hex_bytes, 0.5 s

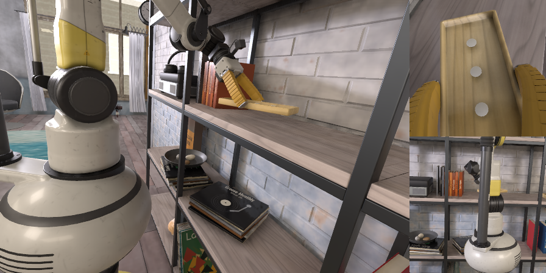R 156 65 633, 56 70 -44, -62 0 -78, 96. Camera 572, 3 28 96, 100 -10 0

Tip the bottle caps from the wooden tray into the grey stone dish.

3CF9653CD9207FC6E8395
